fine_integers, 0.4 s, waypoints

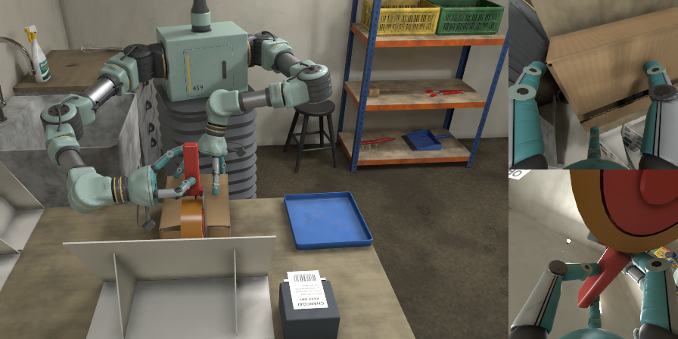R 621 -187 1128, 17 99 2, -98 17 -6, 72, tips 0 3 134, 36 31 146, -67 44 146. L 368 -102 952, 20 -30 -93, 98 8 18, 142, tips 0 85 146, 71 -41 146, -78 -42 144. Base. Camera 1475 -363 1695, -79 30 -53, 35 94 0
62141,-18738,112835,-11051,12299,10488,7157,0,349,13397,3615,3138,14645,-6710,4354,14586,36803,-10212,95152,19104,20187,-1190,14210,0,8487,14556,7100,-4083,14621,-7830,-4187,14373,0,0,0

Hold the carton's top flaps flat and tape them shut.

61278,-18735,112832,-9154,13614,11644,6891,0,2123,11579,3509,987,14566,-6195,3082,14972,36793,-9951,94181,19208,20473,-1046,13843,0,7931,14725,7145,-4072,14603,-6245,-3903,14991,-10,12,3
